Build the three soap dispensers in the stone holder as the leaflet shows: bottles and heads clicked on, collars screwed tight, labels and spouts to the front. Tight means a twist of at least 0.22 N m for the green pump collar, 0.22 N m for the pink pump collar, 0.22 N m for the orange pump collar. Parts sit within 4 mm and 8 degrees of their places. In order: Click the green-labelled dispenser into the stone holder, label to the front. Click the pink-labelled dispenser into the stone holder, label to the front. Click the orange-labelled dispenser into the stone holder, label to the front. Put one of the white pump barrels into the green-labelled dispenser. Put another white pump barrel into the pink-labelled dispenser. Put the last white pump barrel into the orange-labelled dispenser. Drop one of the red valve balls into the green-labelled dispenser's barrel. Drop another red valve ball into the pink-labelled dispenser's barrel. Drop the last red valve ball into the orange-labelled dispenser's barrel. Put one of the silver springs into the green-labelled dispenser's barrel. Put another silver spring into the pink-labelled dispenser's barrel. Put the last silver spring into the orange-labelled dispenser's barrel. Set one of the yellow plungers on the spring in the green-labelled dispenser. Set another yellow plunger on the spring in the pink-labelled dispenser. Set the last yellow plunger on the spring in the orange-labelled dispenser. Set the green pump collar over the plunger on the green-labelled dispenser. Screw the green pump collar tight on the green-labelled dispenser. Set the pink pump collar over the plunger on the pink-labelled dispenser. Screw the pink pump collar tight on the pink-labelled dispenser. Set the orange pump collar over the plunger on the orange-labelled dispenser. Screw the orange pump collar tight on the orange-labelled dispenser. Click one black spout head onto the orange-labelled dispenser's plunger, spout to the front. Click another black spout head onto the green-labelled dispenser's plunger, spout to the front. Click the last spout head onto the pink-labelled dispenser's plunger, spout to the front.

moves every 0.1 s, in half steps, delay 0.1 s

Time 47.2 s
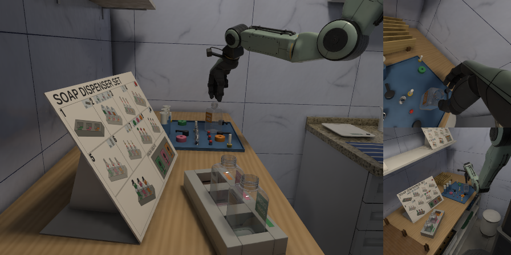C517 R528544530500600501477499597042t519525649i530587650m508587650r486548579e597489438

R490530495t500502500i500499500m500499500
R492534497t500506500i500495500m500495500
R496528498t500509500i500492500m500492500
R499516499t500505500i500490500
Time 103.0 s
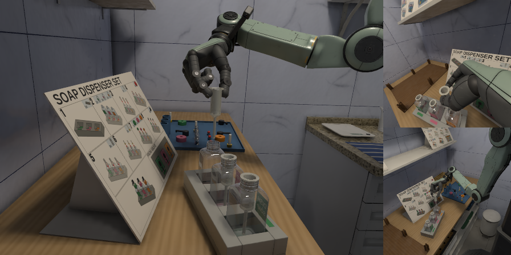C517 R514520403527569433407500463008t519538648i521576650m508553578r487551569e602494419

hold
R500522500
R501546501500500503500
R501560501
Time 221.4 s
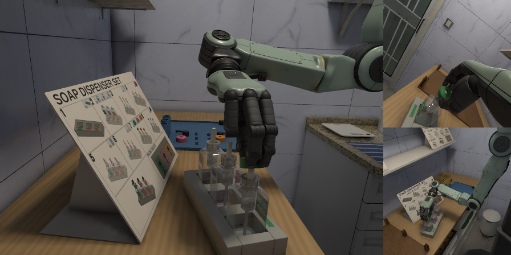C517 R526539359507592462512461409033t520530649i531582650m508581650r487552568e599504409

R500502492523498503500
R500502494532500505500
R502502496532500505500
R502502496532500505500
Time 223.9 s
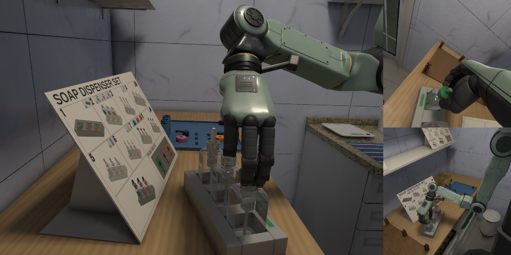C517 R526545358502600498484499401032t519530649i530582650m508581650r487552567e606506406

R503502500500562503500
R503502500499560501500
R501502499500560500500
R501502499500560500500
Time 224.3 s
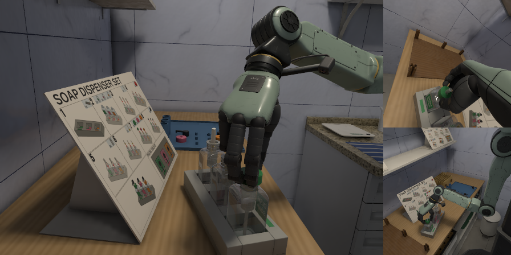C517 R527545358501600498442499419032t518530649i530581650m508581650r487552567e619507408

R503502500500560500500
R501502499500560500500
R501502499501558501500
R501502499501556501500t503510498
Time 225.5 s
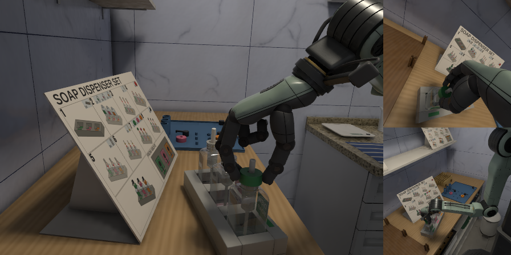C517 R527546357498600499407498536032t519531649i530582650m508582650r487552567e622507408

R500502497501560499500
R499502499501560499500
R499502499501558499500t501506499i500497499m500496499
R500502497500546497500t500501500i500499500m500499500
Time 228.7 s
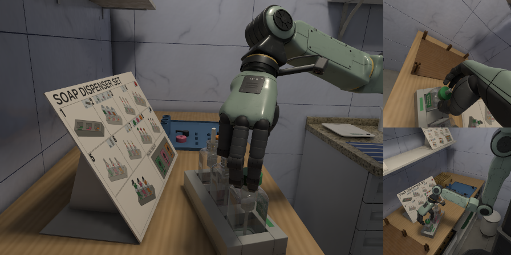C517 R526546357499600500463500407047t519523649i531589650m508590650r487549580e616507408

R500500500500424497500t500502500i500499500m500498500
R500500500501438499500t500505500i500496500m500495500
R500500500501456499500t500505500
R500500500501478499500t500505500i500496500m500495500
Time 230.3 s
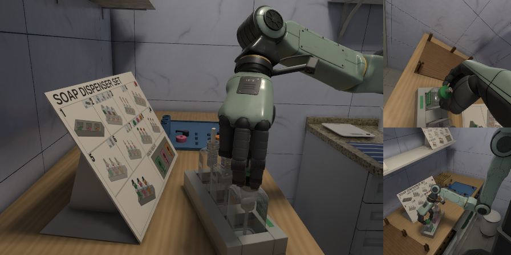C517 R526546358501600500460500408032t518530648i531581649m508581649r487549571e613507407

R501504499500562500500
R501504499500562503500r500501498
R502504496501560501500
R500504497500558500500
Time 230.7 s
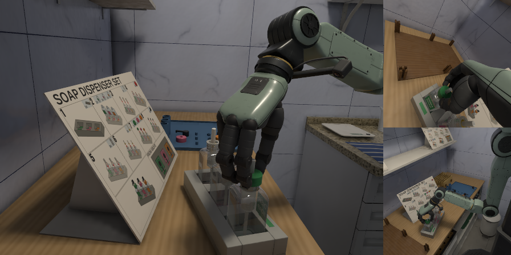C517 R526546358500600500423500436032t519530648i530581649m508580649r487551568e624507410

R500504497500558500500
R500504497500560500500
R500504497501560501500
R500504497501558501500
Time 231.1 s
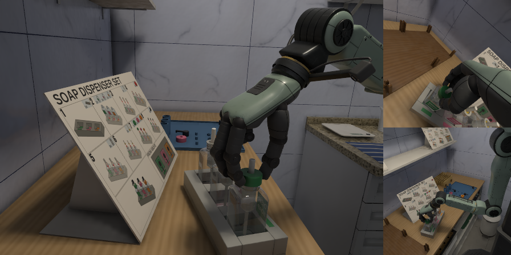C517 R526546358501600500403501475032t518530648i530581649m508580649r487551568e627507411

R500504497500560500500
R500504497500562500500
R500504497500562500500
R500504497500560500500
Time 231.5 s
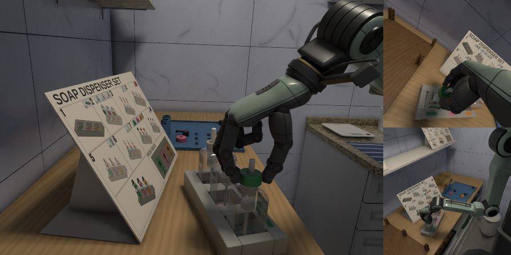C517 R526546358500600500402500519032t518530648i530581649m508581649r487551568e623507409

R499504496501562499500t504512497r500501499
R497504497501562499500
R499504499501562499500
R499502499501560499500t504510498
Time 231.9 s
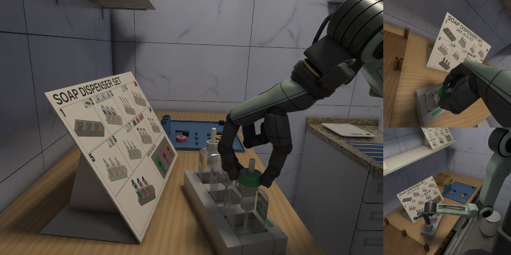C517 R526546358500600499421500561032t519530648i530582649m508581649r487552567e615506402

R497502497501552499500t501504500i500498500m500498500
R497502497501538499500t499500500i500501500m500501500
R499502499500522500500t500499500
Ri500501500m500501500
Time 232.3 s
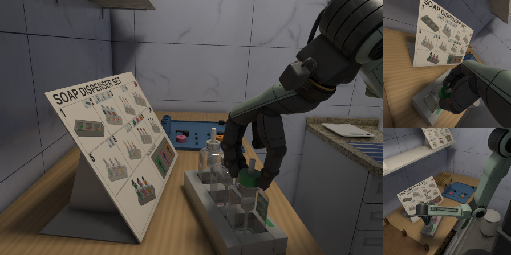C517 R526546358500600500445500584034t518529648i531583649m508582649r487552567e607505394

Rt501499500i500501500
Rt500498500i500502500m500502500
Rt500494500i500506500m500506500r500499503
Rm500507500r500497507
Rt501496500m500504500r500497508
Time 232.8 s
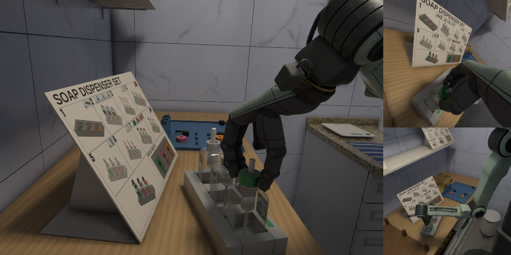C517 R526547358500600500447500585040t518526648i531586649m508585649r487551568e607504393

R500498500500486500500r500498508
R500496500500468500500
R501498501500448500500r500500503
R501498501500430500500r500500502
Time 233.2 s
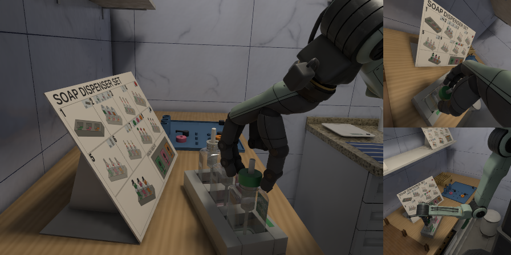C517 R526546357500600500437500578047t519523648i531589649m508590649r487548578e609505395

R501500501499422501500
R500500500499422501500
R500500500499426501500
R500500500499432501500
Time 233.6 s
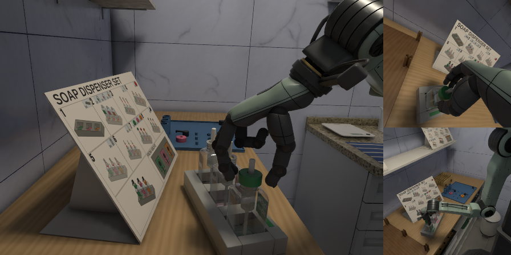C517 R526546358501600500406501533048t519523648i531589649m508590649r487548580e619507406

R501500501499436501500
R500500500499438501500
R500500500499442501500
R500500500499444501500
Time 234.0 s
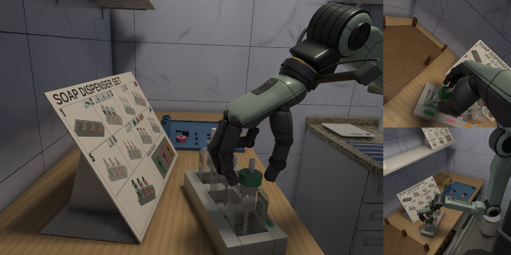C517 R526546358500600501401501484048t519523648i531589649m508590649r487548580e626507411

R500500500499444501500
R499500501500444500500
R499500501499442499500
R500500500499440499500
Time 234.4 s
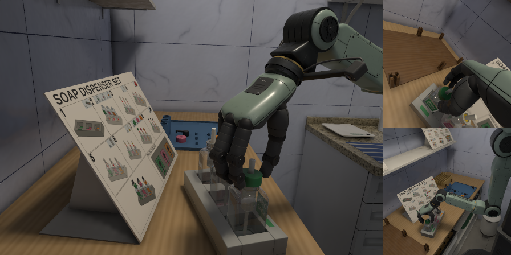C517 R526546358500600500417500444048t519523648i531589649m508590649r487548580e626507411

R500500500500438500500
R500500500500434500500
R499500501500430500500
R499500501500424500500
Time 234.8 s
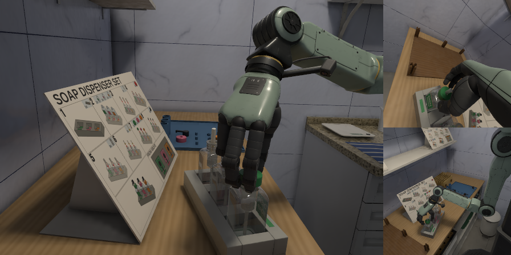C517 R526546357500600500452500412048t519523648i531589649m508590649r487548580e618507408

R499500501501422499500
R500498500501432499500t500504500i500497500m500497500
R500500500500448497500i500496500m500496500
R500500500500470497500t500504500m500496500
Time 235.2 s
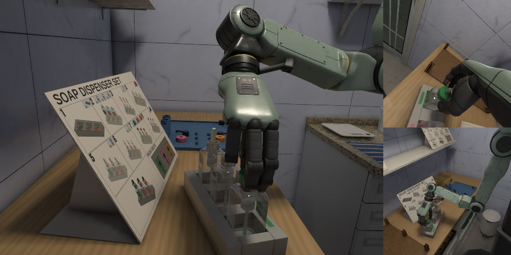C517 R526546357499600500505500400046t519523648i531589649m508589649r487548580e602505405

R501498501501488499500t500503500i500496500m500496500
Rt500503500m500496500
R500500500t500503500i500497500m500496500
Rt500499500i500501500m500501500
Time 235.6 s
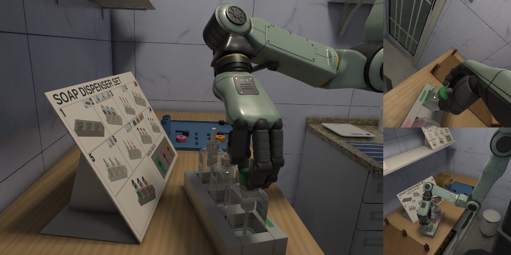C517 R526546358500600500520500402037t519527648i531583649m508583649r487548580e598504404

R500502500500506500500t500503500i499500500m501500500r500500499
R500504500500518500500t501508499i500498500m500498499r500500497
R500504500500534500500t501512497i500495499m500495498r500500496
R501504499500548500500t501511498r500500496
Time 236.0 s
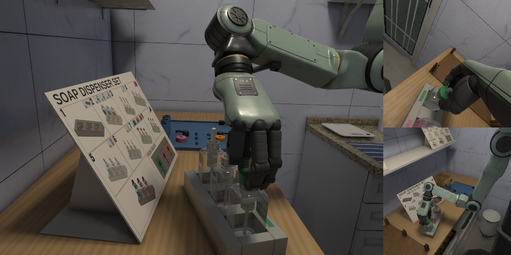C517 R526546358500600500513500401035t519529649i530583650m508582649r487548578e599504404

R501502499500558500500t502512498i499494499m500495499r500500497
R503502497500562500500r500500497
R503502497500562500500r500500497
R501502499499562501500r500501497
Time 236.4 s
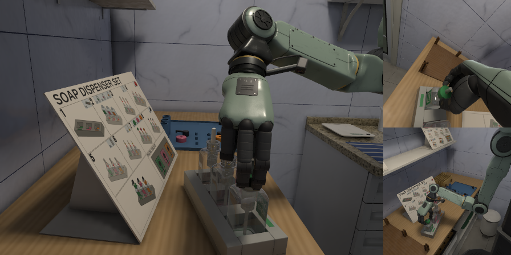C517 R526547358501600500473501404032t518529648i531581649m508580649r487548574e611506407

R501504499500562503500r500501497
R501502499501560501500
R501502499500560500500t504512497r500501497
R500504497500560500500
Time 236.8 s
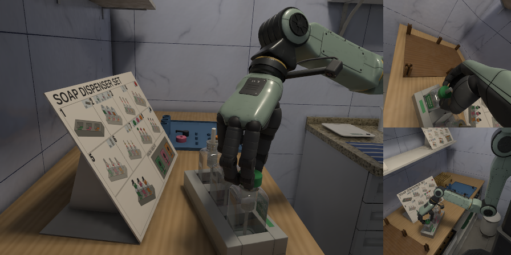C517 R526547358500600500433500426032t518530648i530581650m508580649r487549570e622507409

R503504497500558500500
R503502497501558501500t504512498m500497499r500502499
R502504496501556501500
R502504496500556500500
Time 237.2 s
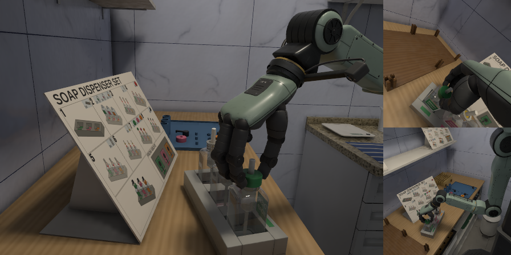C517 R526547358500600500408500462032t518530648i530581650m508580649r487551568e627507411

R500502497500558500500
R500504497500560500500
R500504497501562499500
R499502496501562499500
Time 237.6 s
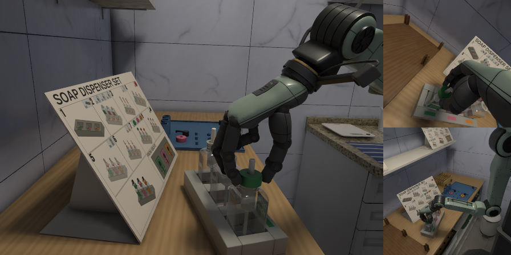C517 R526547358500600499400500504032t518530648i530581650m508581649r487552567e625507411

R499504496503562500500
R499504496501562499500
R499502496500560500500
R499502496501560499500
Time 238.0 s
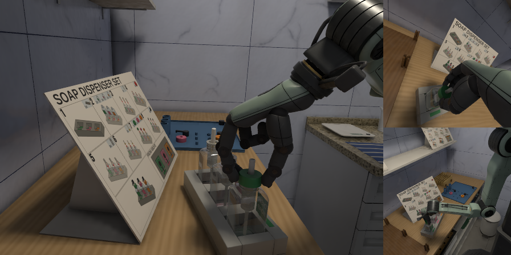C517 R526547358500600500413500549032t519530648i530582650m508581649r487552567e617507404

R499502496501560499500t503509498i499496499
R497502497501550499500t501503500i500498500m500499500
R497502497501534499500t500499500i501500500m500501500
R499502499500518500500i500501500
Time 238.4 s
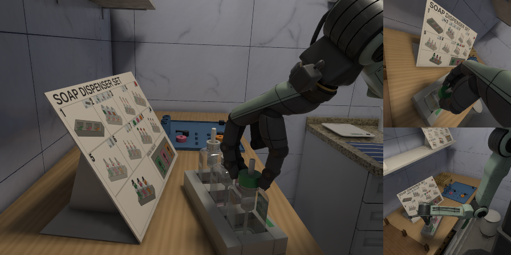C517 R526547358500600500440500580033t518530648i530582650m508581649r487552567e609505395

Rt501499500m500501500
Rt501499500i499501500
Rt501497500i500503500m500503500
Rt501495500i500506500m500507500r500499503
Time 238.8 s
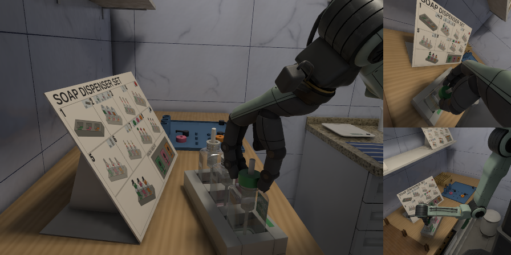C517 R526547358500600500447500585036t518528648i530584650m508583649r487552567e607504393

Rm500507500r500497507
Rm500504500r500497508
R500498500500488500500r500498508
R500496500500470500500
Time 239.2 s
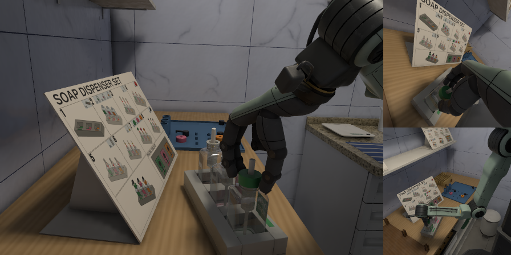C517 R526547357500600500446500584047t519523648i530589650m508590649r487549575e607504393

R501496501500446500500r500500503
R501498501500428500500r500500502
R501500501500422500500
R500500500499422501500
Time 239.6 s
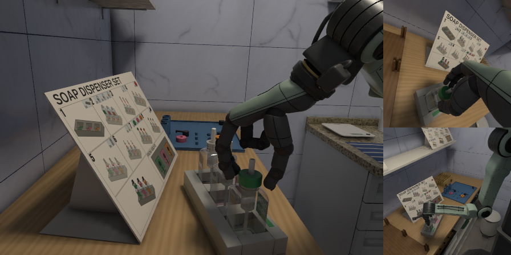C517 R526547358501600500415500553047t519523648i530589650m508590649r487548579e614506401

R500500500499426501500
R500500500499432501500
R500500500499436501500
R501500501499440501500
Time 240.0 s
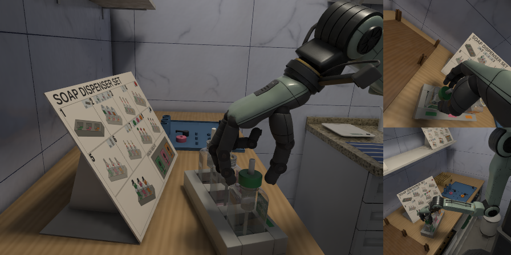C517 R526546358500600501400500501047t519523648i530589650m508590649r487548580e624507410

R500500500499444501500
R500500500497444500500
R500500500499444499500
R500500500500444500500
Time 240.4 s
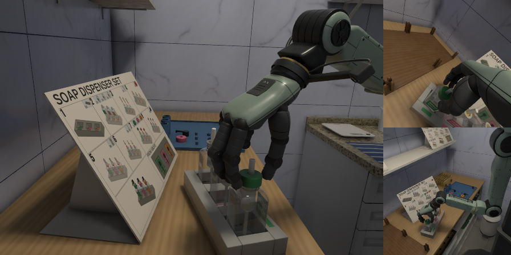C517 R526547358500600500409500459047t519523648i530589650m508590649r487548580e627507411

R500500500500444500500
R499500501500442500500
R499500501500438500500
R500500500499434499500
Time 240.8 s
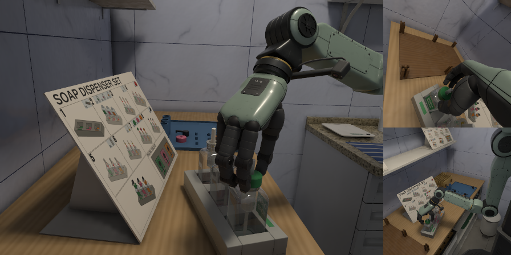C517 R526547358500600501435500424047t519523648i530589650m508590649r487548580e623507409

R499500501499430499500
R499500501500424500500
R500500500500422500500m500501500
R500498500501430499500t500503500i500497500m500497500
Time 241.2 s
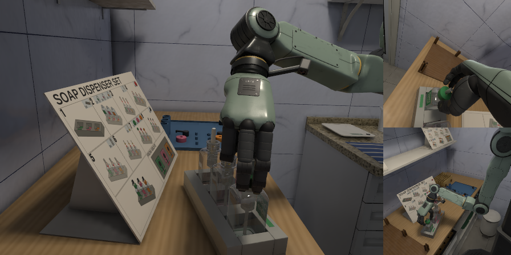C517 R526547357499600500485500401047t519523648i530589650m508590649r487548580e611506407

R499498501501446499500t500505500i500495500m500494500
R500500500501468499500m500491500
R501500501500488497500t500504500i500495500m500496500
Rt500498500i500496500m500496500
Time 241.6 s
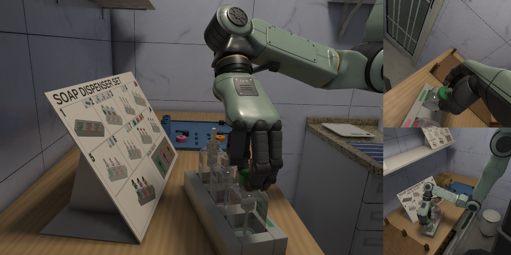C517 R526547357500600500519500402038t519527648i530585650m508583649r487548580e599504404

R500500500500500500500t500502500i500499500m500501500r500500499
Rt501507499i500499500m500499500r500500497
Rt501512498i500497499m500497499r500500496
R500502500500508500500t501513498i500495499m500495499r500500496
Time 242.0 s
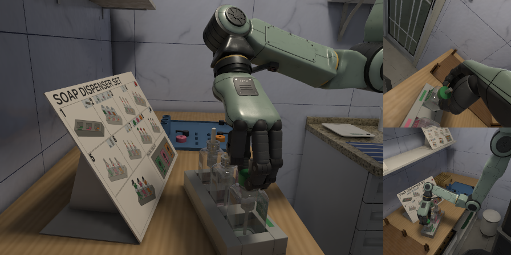C517 R526546358500600500519500402035t519528648i530582650m508582649r487548578e598504404

R501504499500520500500i499494499m500495499r500500497
R501504499500536500500t501512498i499494499r500500497
R501504499500552500500r500500497
R501504499500560500500r500501497
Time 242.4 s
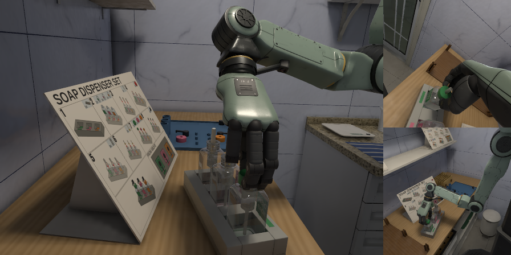C517 R526547358500600500499500400032t519529648i531581650m508580649r487548573e602505405

R501504499500562500500r500501497
R501504499500562500500
R500504497500562500500t503512498r500501497
R501506499501562501500
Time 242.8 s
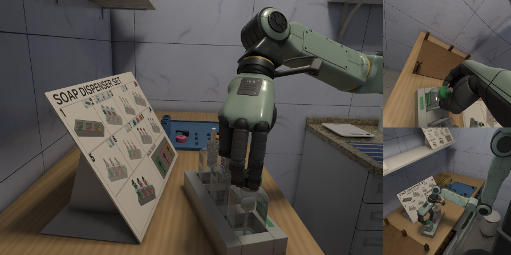C517 R526547358501600500455500411032t518529648i531581650m508580649r487549570e615507407

R501506499501562501500
R501504499500560500500t504513497r499502499
R501504499500560500500
R500506497500560500500
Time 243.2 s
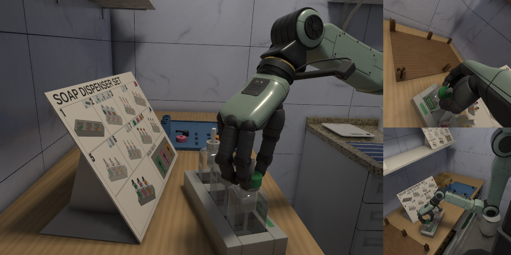C517 R526547358501600500420501440032t518530648i531581650m508580649r486551567e624507410

R500504497501558501500
R501504499501556501500
R500506497500556500500
R500506497500558500500
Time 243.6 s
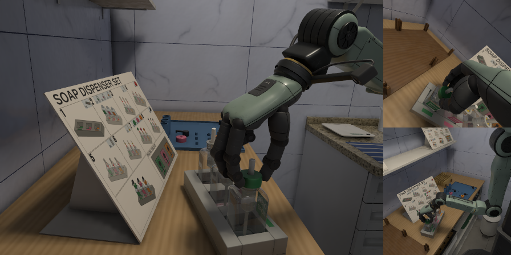C517 R526547358500600500402500479032t519530648i531581650m508581649r486552567e627507411

R500504497500560500500
R500504497500562500500
R500506497501562499500
R500504497501562499500
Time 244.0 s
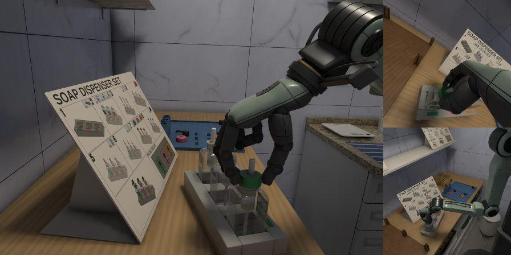C517 R526547358500600499403500524032t519530648i531581650m508581649r486552567e623507409

R500504497501562499500
R499504499501562499500
R499504499501562499500
R500504497501558499500t503508499i499496499m500497499
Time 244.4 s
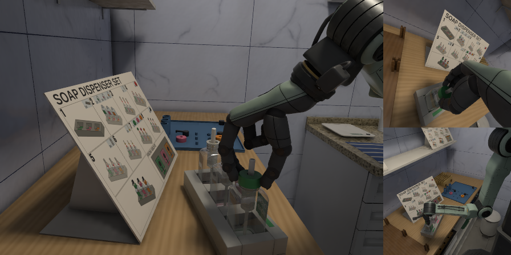C517 R526547358500600499424500565032t519530648i531581650m508581649r486552567e615506401

R499504499501546499500t501502500i500499500m500499500
R499504499500532500500t500499500i500501500m500501500
R499504499500516500500
R500502500t500499500i500501500m500501500
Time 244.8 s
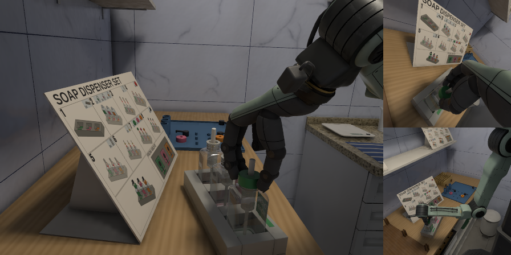C517 R526547358500600500446500584034t519529648i531582650m508582649r486552567e607505394

Rt500499500i500501500m500501500
Rt500496500i500504500m500503500
Rt500494500i500506500m500507500r500498504
Rt501495500m500506500r501497507
R500498500500496500500i500503500r501497508
